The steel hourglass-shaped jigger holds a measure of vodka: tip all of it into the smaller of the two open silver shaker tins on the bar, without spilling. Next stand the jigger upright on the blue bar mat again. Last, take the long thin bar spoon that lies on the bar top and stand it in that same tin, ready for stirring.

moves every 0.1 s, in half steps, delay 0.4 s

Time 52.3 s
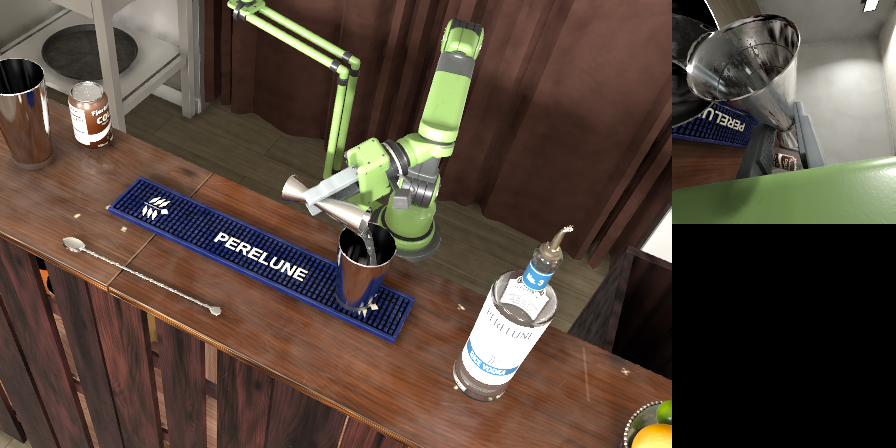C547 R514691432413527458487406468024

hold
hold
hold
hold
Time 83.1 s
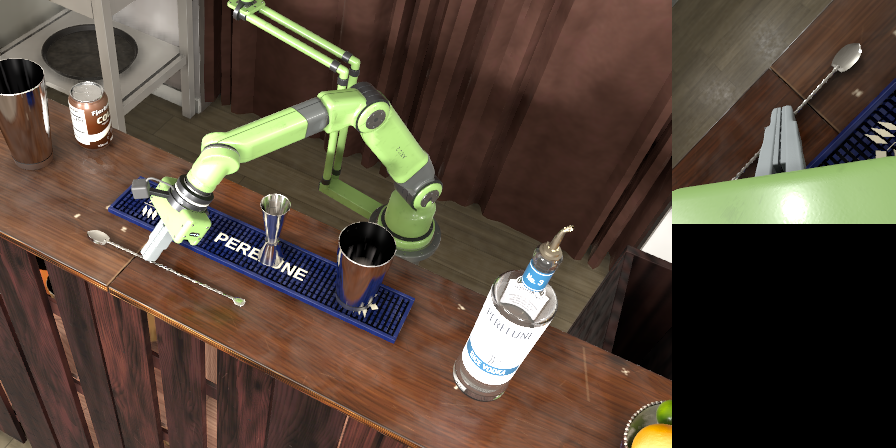C547 R451736433450582471449500586000

hold
hold
hold
hold
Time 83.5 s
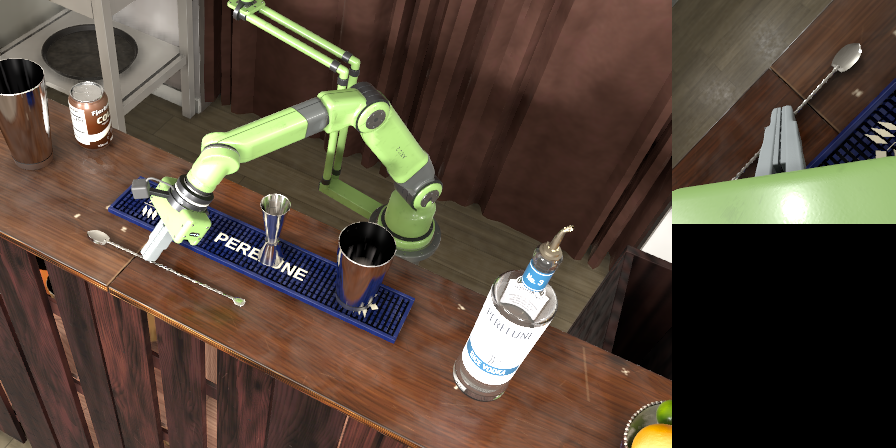C547 R451736433450582471449500586000

hold
hold
hold
hold
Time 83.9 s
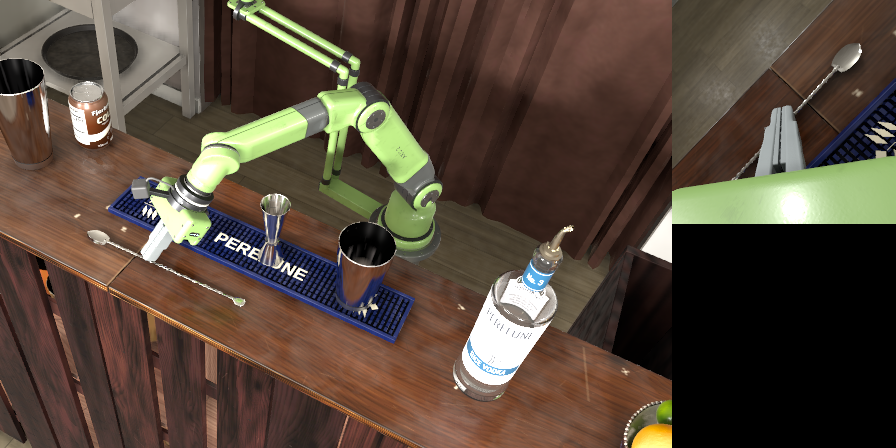C547 R451736433450582471449500586000

hold
hold
hold
hold
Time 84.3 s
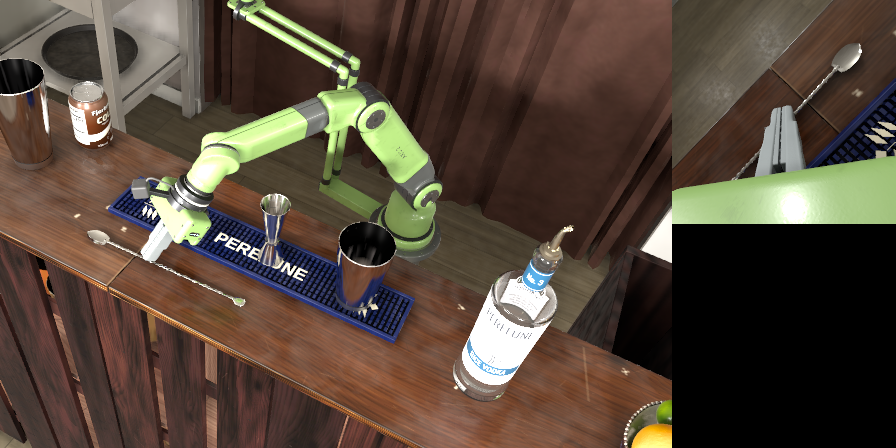C547 R451736433450582471449500586000

hold
hold
R496486494497500501520
R494470487496504505500
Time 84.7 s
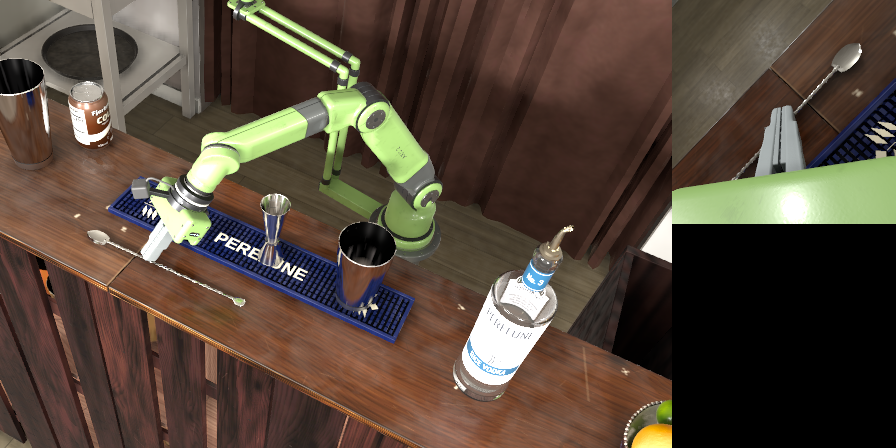C547 R451736433450582471449500586000

R499454474493516502500
R511452466493532497500
R521462467494548493500
R528478476495556492500
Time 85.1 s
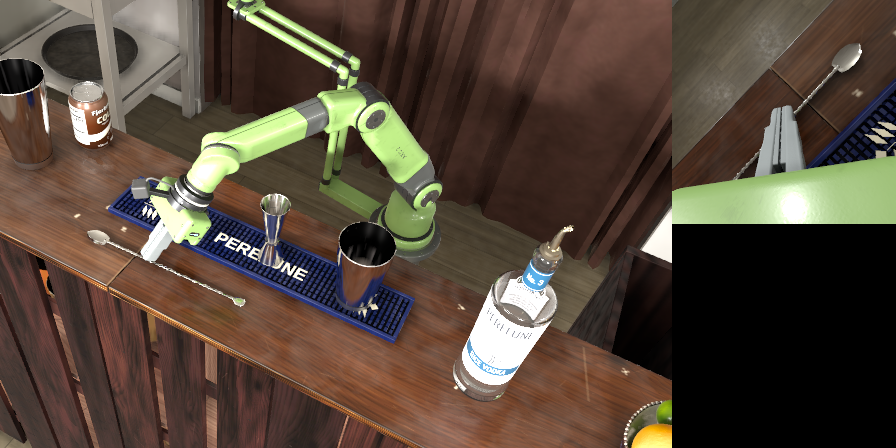C547 R450734433450581470449500586000

R530486484493560495500
R526490488494560498500
R527494491493560502500
R529502496493560502500
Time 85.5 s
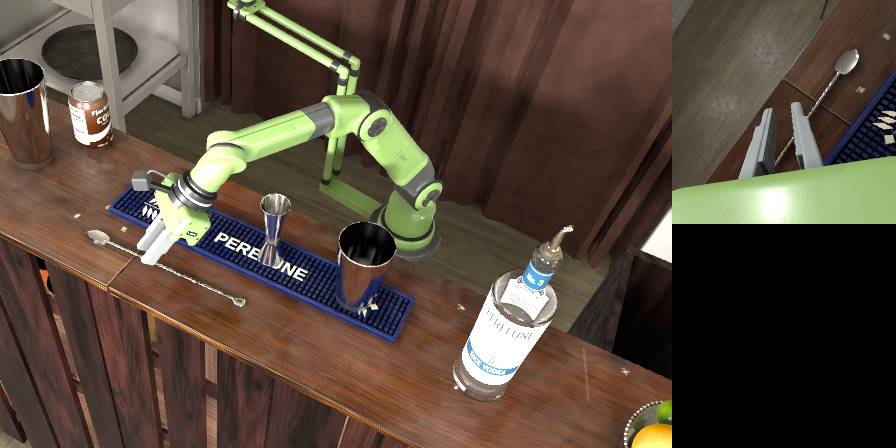C547 R453727427445581479470504595020

R538518508497558503500
R541536516504554501500
R540548524510536495500
R532550523514518492500
